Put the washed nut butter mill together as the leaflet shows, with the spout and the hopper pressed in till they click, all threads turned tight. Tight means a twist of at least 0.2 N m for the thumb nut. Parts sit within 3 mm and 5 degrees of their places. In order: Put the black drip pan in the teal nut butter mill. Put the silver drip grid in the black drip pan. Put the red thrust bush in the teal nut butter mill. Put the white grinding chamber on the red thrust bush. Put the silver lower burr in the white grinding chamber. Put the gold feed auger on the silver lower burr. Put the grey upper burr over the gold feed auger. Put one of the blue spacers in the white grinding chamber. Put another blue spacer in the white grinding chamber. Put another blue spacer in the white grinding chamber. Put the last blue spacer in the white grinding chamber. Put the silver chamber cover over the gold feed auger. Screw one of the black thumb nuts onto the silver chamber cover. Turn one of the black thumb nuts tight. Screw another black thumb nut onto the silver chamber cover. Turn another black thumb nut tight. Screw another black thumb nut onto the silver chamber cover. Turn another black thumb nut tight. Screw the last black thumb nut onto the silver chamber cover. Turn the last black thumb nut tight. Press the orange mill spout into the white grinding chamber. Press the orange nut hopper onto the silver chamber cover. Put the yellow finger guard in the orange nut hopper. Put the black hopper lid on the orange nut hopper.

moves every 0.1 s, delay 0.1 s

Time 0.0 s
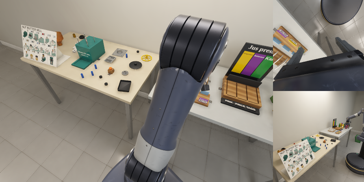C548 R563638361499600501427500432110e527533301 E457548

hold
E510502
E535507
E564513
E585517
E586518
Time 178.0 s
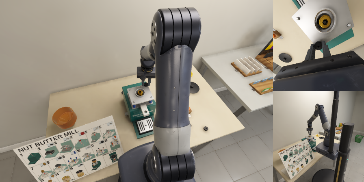C553 R515660379499600500401499511025e524542319 E483553

R500501500500554500500
R500501500501553500500
R501501500501554500500
R501501500500555500500
R501501500500554500500
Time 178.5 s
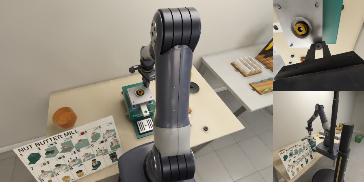C553 R515660379499600500455499589025e524542319 E483553

R501501500500554500500
R501501500500554500500
R501501500500554500500
R501501500500554500500
R501501500500554500500
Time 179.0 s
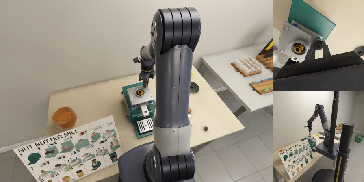C553 R515660379499600500552500586025e524542319 E483553

R501501500500549500500
R501501499500532500500
hold
hold
R501501500500501500500
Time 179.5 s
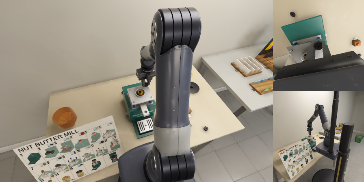C553 R515660379499600500594501534025e524542319 E483553

hold
hold
R501500500
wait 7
R501500500500496500510
R501500500500477500509
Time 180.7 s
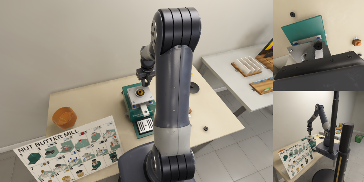C553 R515660379499600500594501534025e524542319 E483553

R500500499500456500500
R500500499500447500500
R500500499500445500500
R501500499500444500500
R501500499500444500500
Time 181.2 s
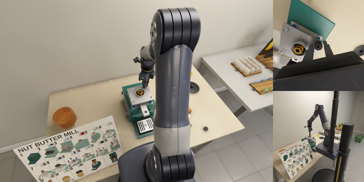C553 R515661379499600500537500593034e524542319 E483553

R501499499500444500500
R500499499500445501500
R500499500500445501500
R501500500500445500500
R501500499500445500500
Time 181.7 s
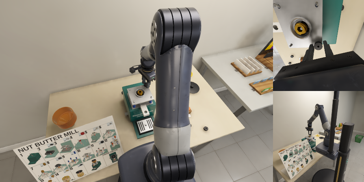C553 R515660379499600500438499578034e524542319 E483553

R500500499500445500500
R500499499500445500500
R500499499500445500500
R500499499500445500500
R501500500500445500500
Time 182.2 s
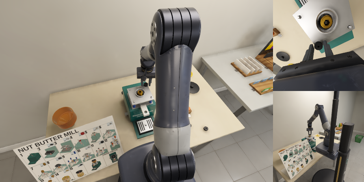C553 R515661379499600500401499486034e524542319 E483553

R501500500500445500500
R501499499500445500500
R500499499500445500500
R500500499500444500500
R500500500500445500500
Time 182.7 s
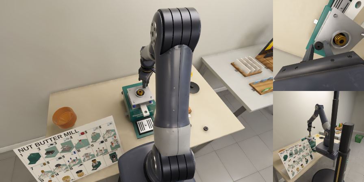C553 R515661379499600500463500407034e524542319 E483553

R501499499500446500500
R501499499500445500500
R501499499500445500500
R500500500500445501500
R500500500500445501500
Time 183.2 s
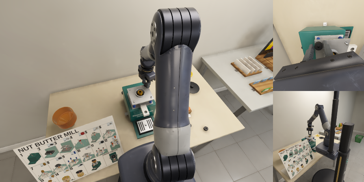C553 R515660379499600500561500421034e524542319 E483553

R501500499500445500500
R501499499501449500500
R500499499501467500500
R500499499500488500500
hold
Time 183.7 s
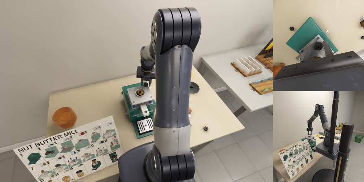C553 R515661379499600501599501489034e524542319 E483553

R501500500500500500488
hold
hold
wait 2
R500499499500501500493
R500499499500501500504
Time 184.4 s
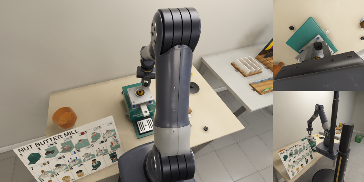C553 R515661379499600500599501490026e524542319 E483553

hold
hold
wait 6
R500499498500523500500
R500499498500546500500
R500499498500554500500
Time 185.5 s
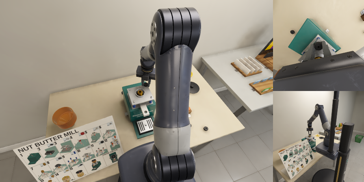C553 R515661379499600500594501466026e524542319 E483553

R500499498500555500500
R500499499500556500500
R500499499500555500500
R500499499500556500500
R500499499500556500500
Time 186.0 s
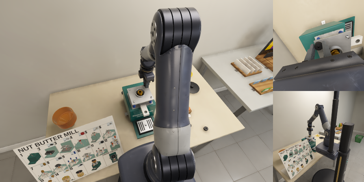C553 R515661379499600501519501402026e524542319 E483553

R499499499500555500500
R499499499500555500500
R499499499500555501500
R500499499500555501500
R500499499500556500500
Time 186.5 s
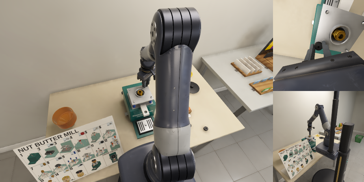C553 R515661379499600500425500434026e524542319 E483553

R500499500500555500500
R500499500500556501500
R500499500500556501500
R500499500500555500500
R500499500500555500500
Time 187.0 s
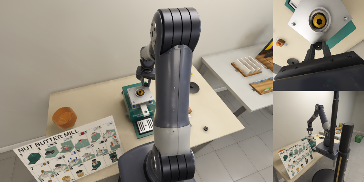C553 R515661379500600500405500532026e524542319 E483553

R500499500501555501500
R500499500501555500500
R500499499500554500500
R501499499500555500500
R501499499500555500500
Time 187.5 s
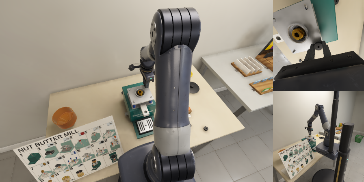C553 R515661379499600500480500598026e524542319 E483553

R501499499500555500500
R501499499500556500500
R501499499500556500500
R501499499500555500500
R500499499500551500500
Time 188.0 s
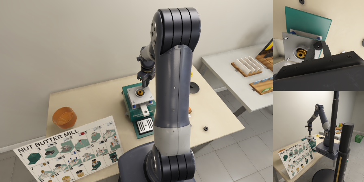C553 R515661379499600500574501567026e524542319 E483553

R500499499500532500500
hold
hold
R500499498500500500500
R500499498500496500510
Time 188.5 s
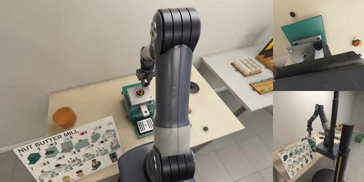C553 R515661379499600500594501534026e524542319 E483553

R500499498500477500508
R500499499500456500500
R501499500500446500500
R501500500500445500500
R501500499500445500500
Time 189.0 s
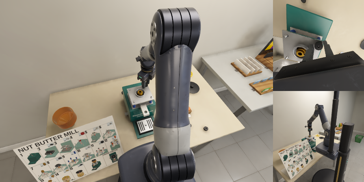C553 R515661379499600500554500584034e524542319 E483553

R500499499500445500500
R500499499500445500500
R501499499500444500500
R501500499500445501500
R501500500500446501500
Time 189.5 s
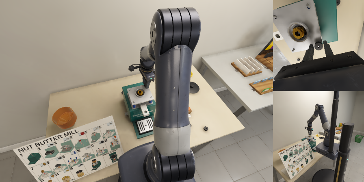C553 R515661379500600500455500589034e524542319 E483553

R500500500500445500500
R500499499500444500500
R500499499500445500500
R501499499500445500500
R501500499500445500500
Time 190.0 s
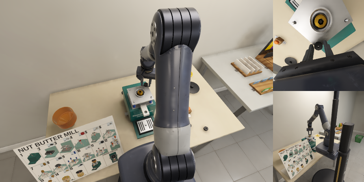C553 R515661379499600500400499506034e524542319 E483553

R501500499500445500500
R500499500500446500500
R500499500500444500500
R500499499500444500500
R501500499500445500500
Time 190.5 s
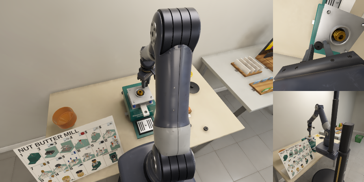C553 R515661379499600500444500417034e524542319 E483553

R501500499500445500500
R501499499500446500500
R500499499500445500500
R500499500500444501500
R500500500500445501500
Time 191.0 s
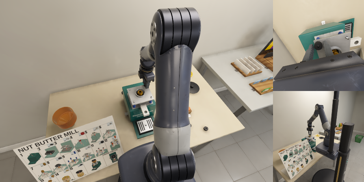C553 R515661378500600500543500410034e524542319 E483553

R501500499501444500500
R501500499501444500500
R500499499500449500500
R500499500500468500500
hold
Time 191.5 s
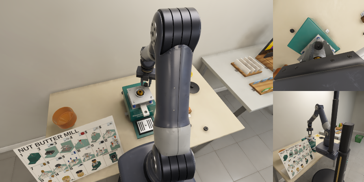C553 R515661379499600500599501485034e524542319 E483553

hold
R501500499500500500487
hold
hold
R500499499
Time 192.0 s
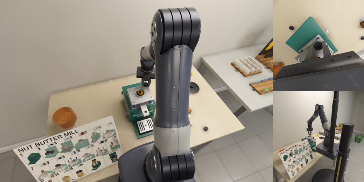C553 R515661379499600500599501490025e524542319 E483553

hold
R500499499500500500495
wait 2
R500499499500524500500
R500499499500547500500
R500499499500554500500
R500499499500555500500
R500499499500555500500
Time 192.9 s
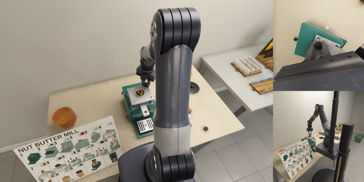C553 R515661379499600500579501439025e524542319 E483553

R500499499500556500500
R500499499500555500500
R500499499500555500500
R500499499500556500500
R500499499500556500500
